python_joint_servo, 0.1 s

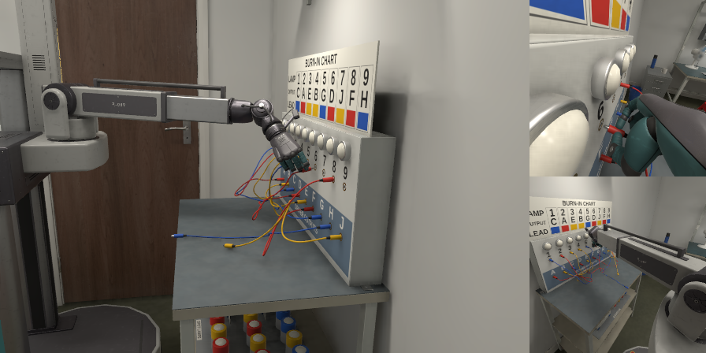R joints 25 88 181 -34 -53 95, 748 -405 215, 51 -7 -86, -13 -99 0, 0, tips 17 38 104, 21 57 103, 7 33 70, -8 29 63, -18 31 56. Torso joints 700. Base. Camera 330 -1456 469, 26 94 -23, 96 -26 2
arm.servo_j([0.437, 1.538, 0.181, -0.598, -0.932, 1.665])
arm.gripper.move(0.000)
arm.move_thumb(0.017, 0.038, 0.104)
arm.move_index(0.021, 0.057, 0.103)
arm.move_middle(0.007, 0.033, 0.070)
arm.move_ring(-0.008, 0.029, 0.063)
arm.move_little(-0.018, 0.031, 0.056)
torso.move(0.700)
base.move(0.000, 0.000, 0.000)

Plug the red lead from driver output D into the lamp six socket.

arm.servo_j([0.437, 1.540, 0.183, -0.598, -0.933, 1.664])
arm.move_thumb(0.018, 0.048, 0.097)
arm.move_index(0.021, 0.050, 0.099)
arm.move_ring(-0.008, 0.029, 0.062)
arm.move_little(-0.017, 0.031, 0.057)
